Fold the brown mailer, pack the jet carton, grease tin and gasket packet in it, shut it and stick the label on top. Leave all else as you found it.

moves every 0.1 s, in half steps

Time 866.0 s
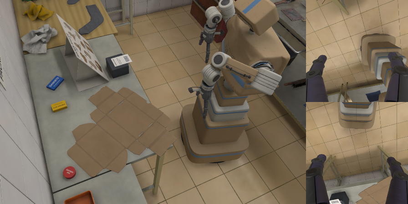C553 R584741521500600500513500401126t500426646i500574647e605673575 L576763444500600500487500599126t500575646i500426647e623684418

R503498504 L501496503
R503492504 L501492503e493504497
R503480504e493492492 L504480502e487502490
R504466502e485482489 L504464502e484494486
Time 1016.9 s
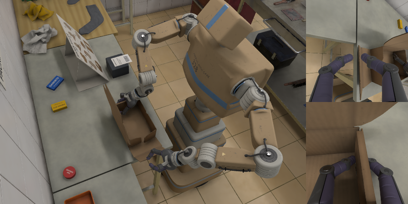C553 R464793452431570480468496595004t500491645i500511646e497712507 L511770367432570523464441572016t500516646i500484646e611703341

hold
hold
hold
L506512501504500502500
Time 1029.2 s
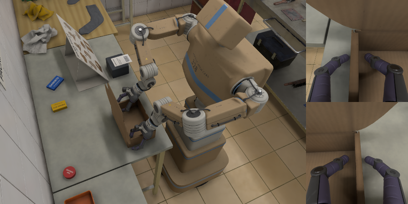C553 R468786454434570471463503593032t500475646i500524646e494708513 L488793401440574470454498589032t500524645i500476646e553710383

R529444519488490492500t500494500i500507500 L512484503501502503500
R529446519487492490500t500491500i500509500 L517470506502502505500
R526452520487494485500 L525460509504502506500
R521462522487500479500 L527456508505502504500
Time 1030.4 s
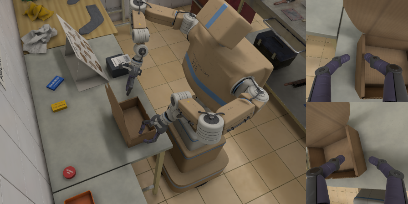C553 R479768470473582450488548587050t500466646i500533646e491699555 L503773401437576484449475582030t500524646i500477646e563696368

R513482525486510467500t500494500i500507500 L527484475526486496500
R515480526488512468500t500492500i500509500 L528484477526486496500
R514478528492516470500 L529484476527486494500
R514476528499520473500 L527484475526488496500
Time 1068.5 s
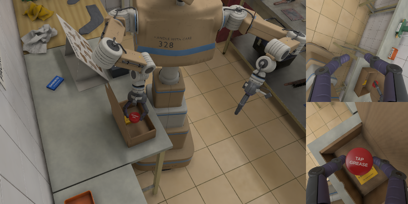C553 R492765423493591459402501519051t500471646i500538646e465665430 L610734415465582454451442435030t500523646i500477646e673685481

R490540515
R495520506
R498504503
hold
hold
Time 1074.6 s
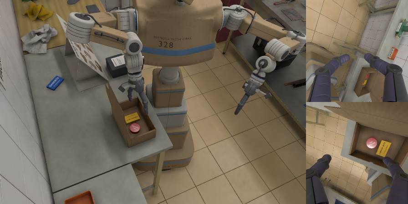C553 R495737422510596472442528576114t500435646i500566647e441647443 L609734415465582454451442435030t500523646i500477646e673685481

R503452493508528481500
R501452493509528479500
R495452491511530480500t500501500
R492452488511528480500t500501500
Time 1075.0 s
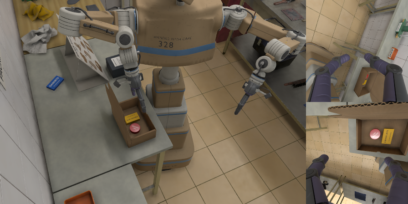C553 R495728421517595475462529588120t500431646i500568647e433645449 L609734415465582454451442435030t500523646i500477646e673685481

R487454484511526480500
R481452482512528479500
R470448473512526479500
R458448466510522478500
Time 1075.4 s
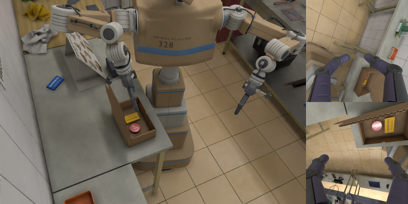C553 R490716415529593480488525596119t500432646i500568647e424647455 L609734415465582454451442435030t500523646i500477646e673685481

R440450457507516475500
R425454450502510476500e456522539
R415470450496506479500
R408488458494504482500
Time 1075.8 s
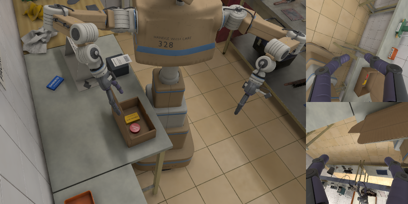C553 R476708405543588479498525597119t500432646i500568647e413653464 L609734415465582454450442435030t500523646i500477646e673685481

R408518475492508491500
R413542490488512498500
R421562506489514504500
R433574520488514508500
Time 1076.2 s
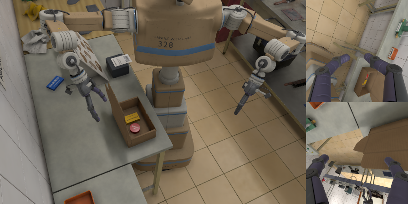C553 R455719402543584468507532594119t500432646i500568647e405665473 L609734415465582454450442435030t500523646i500477646e673685481

R443580529487514510500
R451582533487514510500
R456584536487514513500
R458584540489516514500
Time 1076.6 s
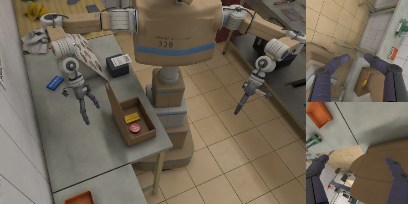C553 R444738409532584456514542590119t500432646i500568647e398680487 L609734415465582454450442435030t500523646i500477646e673685481

R459580544490514513500
R456576549491514511500
R451574555496514512500
R448566558498512512500e508544573
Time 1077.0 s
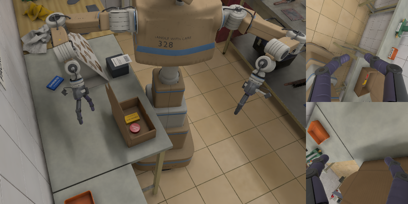C553 R434753418522584449519547586119t500432646i500568647e398691503 L609734415465582454450442435030t500523646i500477646e673685481

R444556563500512510500e516544577
R444550568503512510500e519534572
R443542572507512511500e519520566
R440536575511512509500e519512559
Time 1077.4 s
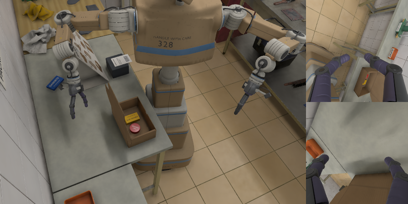C553 R419766434510586451523546585119t500432646i500568647e402698520 L609734415465582454450442435030t500523646i500477646e673685481

R438528578514510508500e517500552
R438522578515510507500e515494545
R436514580517510508500e513488538
R438508581519508508500e509482530
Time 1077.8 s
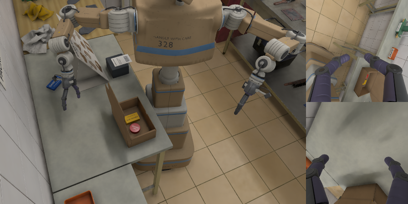C553 R407771449503591459527539588119t500432646i500568647e406698531 L609734415465582454450442435030t500523646i500477646e673686481

R437504583522508507500e505476522
R438500581522508507500e503476518
R438498584523510506500e498462512
R439498582523510506500e495452506
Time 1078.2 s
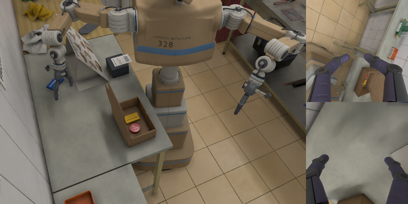C553 R392772468497597474531525591119t500432646i500568647e407692536 L609734415465582454450442435030t500523646i500477646e673685481

R438500581524508509500
R437502583524508509500
R439506582522508507500
R439512582522508507500
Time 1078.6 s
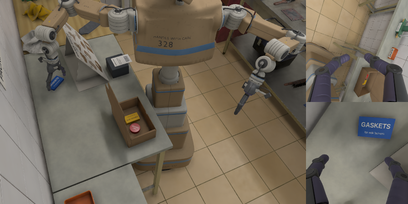C553 R378773486491599492536511593119t500432646i500568647e406684537 L609734415465582454450442435030t500523646i500477646e673685481

R444520576521508509500e495496491
R451526568519508508500e494506488
R468528543513504506500
R483526525507502503500
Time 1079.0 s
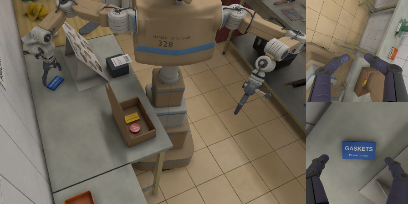C553 R368779500486599506540500591119t500432646i500568647e405684534 L609733415465582454450442435030t500523646i500477646e673685481

R494516511
R502504504500500503500
hold
R502496501
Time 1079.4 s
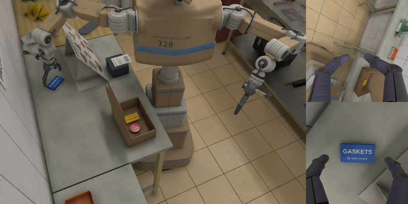C553 R367782501485599507541500591119t500432646i500568647e405685534 L609734415465582454450442435030t500523646i500477646e673685481

R502498501
R502512501
R502528504
R502536504
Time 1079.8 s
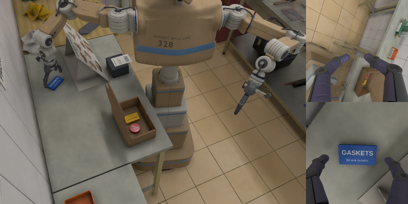C553 R367786502485599507541500591119t500432646i500568647e404687533 L609734415465582454450442435030t500523646i500477646e673685481

R503538502
R502536504
R502528501e499522492
R502514501e501516498
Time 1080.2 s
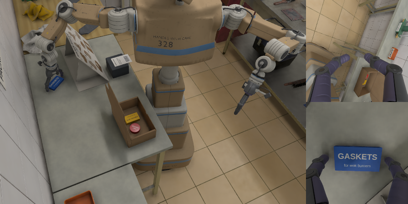C553 R367794501485599507541500591119t500432646i500568647e404691531 L609734415465582454450442435030t500523646i500477646e673685481

hold
hold
Rt500505500i500495500
R502498501
Rt500504500i500495500
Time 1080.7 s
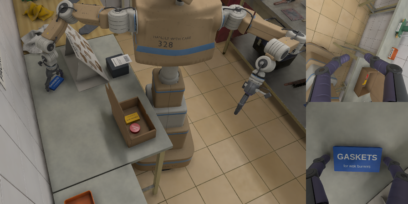C553 R367794502485599507541500591110t500436646i500563647e404692531 L609734415465582454450442435030t500523646i500477646e673686481

R502498501t500503500i500496500
Ri500495500
Rt500502500i500495500
Rt500503500i500495500
Rt500503500i500495500
Rt500503500i500495500
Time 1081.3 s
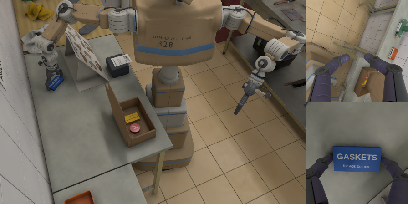C553 R367794502485599507541500591099t500441646i500557646e404692531 L609734415465582454450442435030t500523646i500477646e673686481

Rt500503500i500494500
Rt500503500i500494500
Rt500500501i500496501
Rt500504501i500492501
Rt500508501i500486501
Rt500510501i500485501
Rt500511500i500484500
hold
Ri500484500
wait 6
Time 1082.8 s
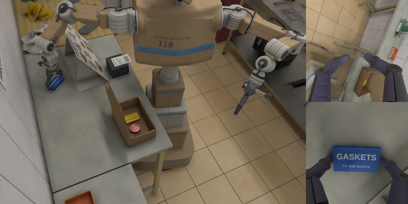C553 R367794502485599507541500591093t500444646i500554646e404692530 L609734415465582454450442435030t500523646i500477646e673686481

R502484501
R502466501
R500444503
R504430498498500499500
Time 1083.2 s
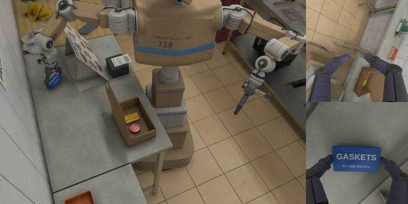C553 R367787502485599507541500591093t500444646i500553646e404688532 L609734415465582454450442435030t500523646i500477646e673686481

R520430478493498497500e506472518
R538436456488496496500e509484520
R550454440484494495500e506494512
R558472431481492492500e503508505
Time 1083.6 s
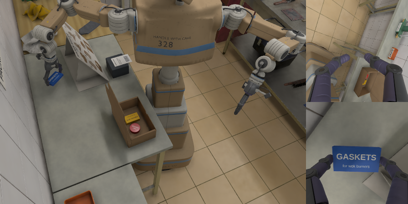C553 R374775493487599499538506592093t500444646i500553646e406683536 L609734415465582454450442435030t500523646i500477646e673686481

R561482423478492493500
R560488425478492493500
R560492428478492493500
R561494426478492493500e499524494
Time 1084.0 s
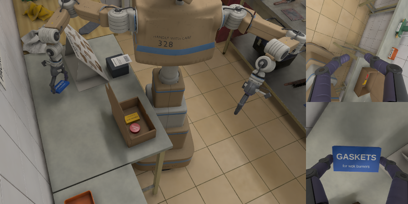C553 R387772475493598482533519592093t500444646i500553646e406686536 L609734415465582454450442435030t500523646i500477646e673685481

R563496425478492493500e499532492
R560496425478492493500
R561496426478492493500
R560494428479492494500
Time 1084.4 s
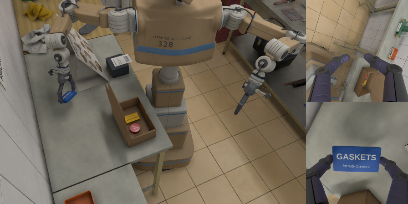C553 R400772458499594466529532590093t500444646i500553646e405692533 L609734415465582454450442435030t500523646i500477646e673685481

R560488428481492495500e491520473
R561484426482492493500e489520466
R560478428483492492500e487514459
R561472431483490492500e487506456
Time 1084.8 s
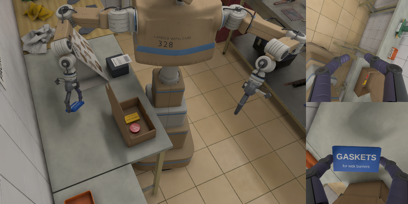C553 R414769441506589455525543587093t500444646i500553646e403695526 L609734415465582454450442435030t500523646i500477646e673686481

R559466432486490492500e484498446
R559460432491490493500e480490438
R558452437493490492500
R556446442495488491500
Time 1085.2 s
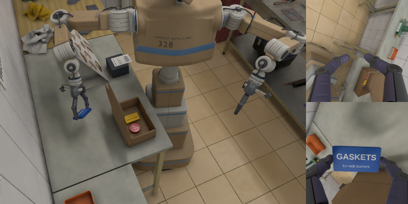C553 R427761425514585449521548585093t500444646i500553646e399693512 L609734415465582454450442435030t500523646i500477646e673685481

R554438446499488489500
R551432449502488488500
R547426453503488490500
R545420457506488489500
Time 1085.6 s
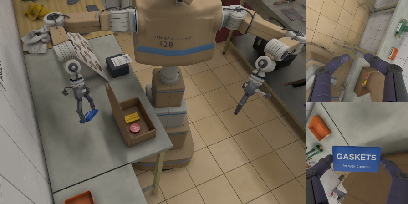C553 R438747414525583451517546587093t500444646i500553646e397686497 L609734415465582454450442435030t500523646i500477646e673685481

R544416461509486489500
R542416467509486489500
R542414470512486489500
R545414472512486489500
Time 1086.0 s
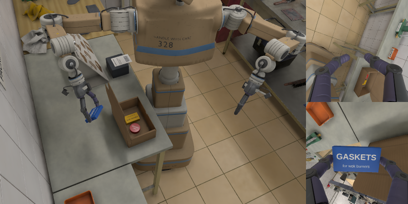C553 R448729406537584461512538592093t500444646i500553646e400676482 L609734415465582454450442435030t500523646i500477646e673685481

R553416476510488490500e529438438
R559418481511488493500
R567428490509488495500
R577438500510488497500
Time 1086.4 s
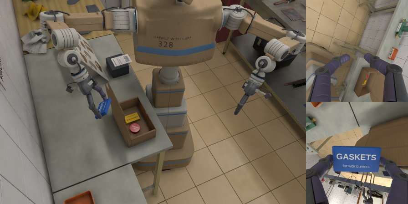C553 R459714401544585470506530595093t500444646i500553646e406663470 L609734415465582454450442435030t500523646i500477646e673685481

R586458515509490505500
R589482530505492509500
R589504543504494514500
R583522551502496517500
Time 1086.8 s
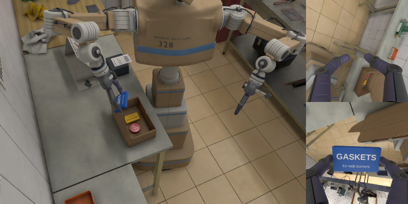C553 R477707405542588478498525597093t500444646i500553646e415655461 L609734415465582454450442435030t500523646i500477646e673685481

R573538556502496520500e544472464
R563548556503494522500
R553562555503492525500
R538572551504490527500
